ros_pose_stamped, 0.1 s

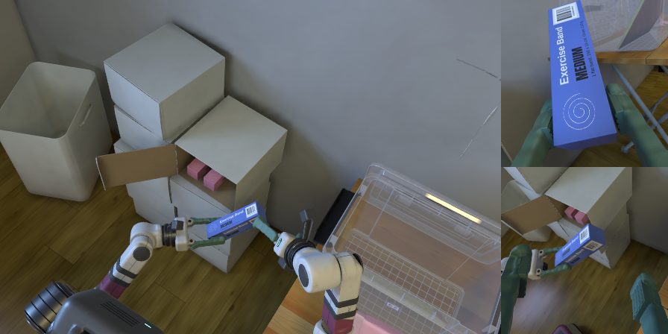R 505 -54 954, 44 65 -62, 45 -75 -48, 100. L 512 127 731, 72 -70 -2, -70 -71 6, 43. Camera 9 -264 1911, 50 31 -80, 61 -79 7
right_pose: {position: {x: 0.5049, y: -0.0541, z: 0.9541}, orientation: {x: -0.888, y: -0.144, z: -0.297, w: 0.320}}
right_gripper: {position: 0.1000}
left_pose: {position: {x: 0.5119, y: 0.1268, z: 0.7314}, orientation: {x: 0.668, y: -0.249, z: 0.642, w: 0.284}}
left_gripper: {position: 0.0433}

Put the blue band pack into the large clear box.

right_pose: {position: {x: 0.5008, y: -0.0459, z: 0.9373}, orientation: {x: -0.886, y: -0.103, z: -0.283, w: 0.351}}
left_pose: {position: {x: 0.5139, y: 0.1082, z: 0.7527}, orientation: {x: 0.613, y: -0.285, z: 0.660, w: 0.328}}
left_gripper: {position: 0.0387}
